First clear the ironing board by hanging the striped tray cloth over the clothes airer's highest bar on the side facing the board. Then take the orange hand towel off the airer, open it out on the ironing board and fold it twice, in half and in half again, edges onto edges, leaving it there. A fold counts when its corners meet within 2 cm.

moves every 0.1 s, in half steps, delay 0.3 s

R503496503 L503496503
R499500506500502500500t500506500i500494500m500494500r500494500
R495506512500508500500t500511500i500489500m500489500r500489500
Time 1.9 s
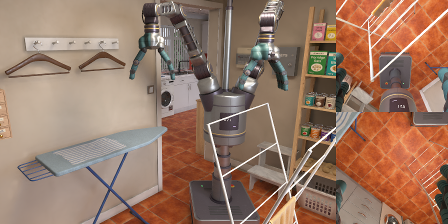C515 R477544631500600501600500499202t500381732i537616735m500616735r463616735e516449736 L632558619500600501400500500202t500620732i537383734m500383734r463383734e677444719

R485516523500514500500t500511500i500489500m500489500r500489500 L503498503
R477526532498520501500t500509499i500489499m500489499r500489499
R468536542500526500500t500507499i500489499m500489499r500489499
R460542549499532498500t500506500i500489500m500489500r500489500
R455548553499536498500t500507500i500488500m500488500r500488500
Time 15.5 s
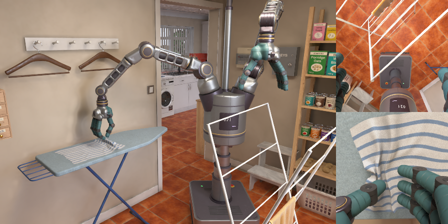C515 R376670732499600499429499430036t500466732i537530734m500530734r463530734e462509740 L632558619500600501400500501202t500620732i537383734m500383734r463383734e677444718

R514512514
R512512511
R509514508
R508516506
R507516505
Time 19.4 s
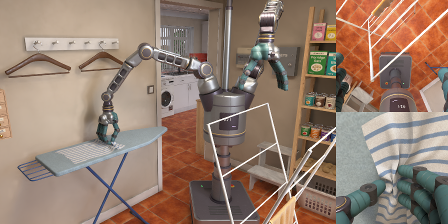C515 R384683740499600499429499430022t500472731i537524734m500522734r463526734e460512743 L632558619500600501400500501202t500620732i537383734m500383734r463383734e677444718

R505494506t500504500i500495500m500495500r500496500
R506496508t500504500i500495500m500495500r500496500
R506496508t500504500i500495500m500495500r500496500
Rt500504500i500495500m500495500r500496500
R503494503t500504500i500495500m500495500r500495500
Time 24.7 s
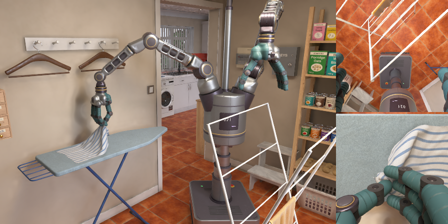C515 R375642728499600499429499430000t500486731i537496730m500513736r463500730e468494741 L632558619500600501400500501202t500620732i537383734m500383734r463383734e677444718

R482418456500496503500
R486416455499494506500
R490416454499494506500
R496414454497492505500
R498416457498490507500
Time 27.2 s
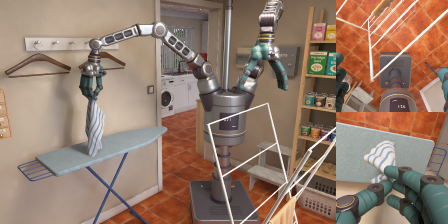C515 R368587695487599495443488419000t500486731i537495730m500513736r463500730e483476737 L632558619500600501400500501202t500620732i537383734m500383734r463383734e677444718

R503494503
hold
hold
hold
hold
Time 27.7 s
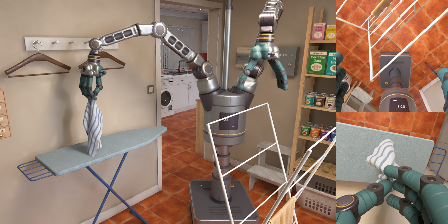C515 R368587696487599495443488419000t500486731i537495730m500513736r463500730e483476737 L632558619500600501400500501202t500620732i537383734m500383734r463383734e677444718

hold
hold
hold
hold
hold
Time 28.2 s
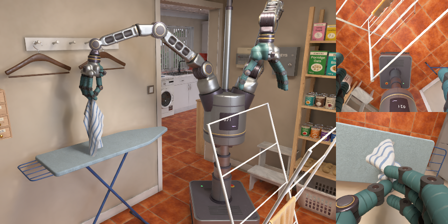C515 R368587696487599495443488419000t500486731i537495730m500513736r463500730e483476737 L632558619500600501400500501202t500620732i537383734m500383734r463383734e677444718

hold
hold
hold
hold
hold
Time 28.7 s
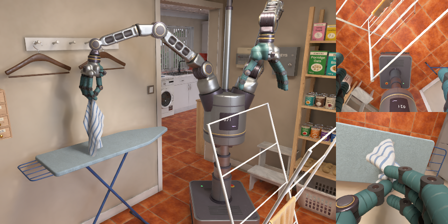C515 R368587696487599495443488419000t500486731i537495730m500513736r463500730e483476737 L632558619500600501400500501202t500620732i537383734m500383734r463383734e677444718

hold
hold
hold
hold
hold
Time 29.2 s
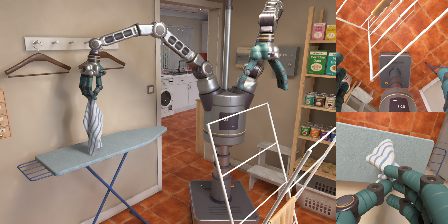C515 R368587696487599495443488419000t500486731i537495730m500513736r463500730e483476737 L632558619500600501400500501202t500620732i537383734m500383734r463383734e677444718

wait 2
R512492495500498500500 L504496502500504500500t500497500i500503500m500503500r500503500
R524488488500494500500 L507496499500510500500t500491500i500509500m500509500r500509500
R539482475500492500500 L512496498500518500500t500488500i500512500m500512500r500512500
R551476468501490502500 L517496496500524500500t500490500i500511500m500511500r500511500
R565470457500486500500 L521496493500530500500t500492500i500511500m500511500r500511500
R574466452500482500500 L521494491498534501500t500494500i500511500m500511500r500511500
R579466448502482499500 L519494492498536501500t500494500i500511500m500511500r500511500
R580466447502482499500 L522494492500536500500t500493500i500511500m500511500r500511500
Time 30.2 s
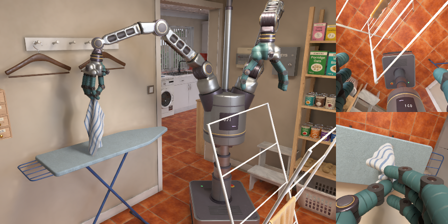C515 R376584689487599494448488415000t500486731i537495730m500513736r463500730e489468737 L634557618501600501401501515180t500606732i537398735m500398735r463398735e678445717

R579466445502482499500 L522494492500538500500t500492500i500511500m500511500r500511500
R579466445502482499500 L521496491500538500500t500491499i500511500m500511500r500511500
R581466444500482497500 L521496491499536498500t500491499i500511500m500511500r500511500
R581466444500482497500 L521494491499536498500t500491500i500511500m500511500r500511500
R579466445500482497500 L522492492500538500500t500490500i500512500m500512500r500512500
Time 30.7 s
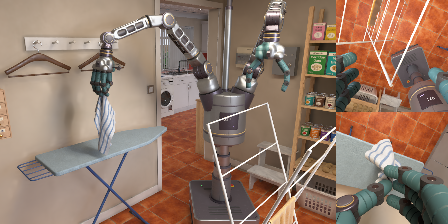C515 R396576675487599493463488408000t500486731i537495730m500513736r463500730e500458739 L639557615500600501413500549152t500596733i537416735m500416735r463416735e682446716

R580466447502482499500 L522494492500538500500t500489500i500512500m500512500r500512500
R582466445502482499500 L522496492500536500500t500489500i500512500m500512500r500512500
R585466446500482497500 L522496492500536500500t500489500i500512500m500512500r500512500
R585468448500482497500 L524496491499536498500t500489500i500512500m500512500r500512500
R584468451499480498500 L521496491497538500500t500489500i500512500m500512500r500512500
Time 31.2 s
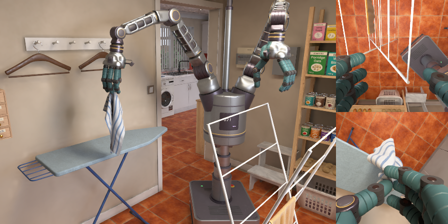C515 R417568659488599491479489403000t500486731i537495730m500513737r463500730e508452741 L644556611500600501435500576119t500582732i537434735m500434735r463434735e684448714

R586470450499480498500 L521496491500538500500t500489500i500512500m500512500r500512500
R587470454499482498500 L522494492500536500500t500488500i500512500m500512500r500512500
R590472455499482498500 L521496491499536498500t500488500i500513500m500513500r500513500
R591470456499482498500 L522496492499538498500t500488500i500506500m500506500r500506500
R592472461499480498500 L521496493499538498500t500488500i500506500m500506500r500506500
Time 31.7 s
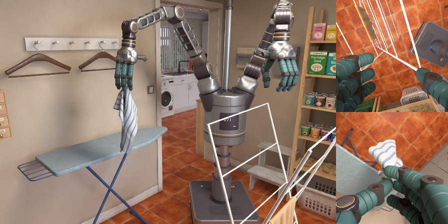C515 R438561645489599489496489401000t500487731i537495730m500513737r463500730e514448742 L649556608500600501466499594085t500566732i537453735m500453735r463453735e687449712

R593472459499480498500 L521496493500536500500t500487500
R593474462499482498500 L521498493500536500500t500487500
R596474462499482498500 L521498491499538498500t500498499
R597476464497480500500 L521498491499538498500t500493498i500504499m500504499r500504499
R599476465497480500500 L519498492499538498500t500495500i500500499m500500499r500500499
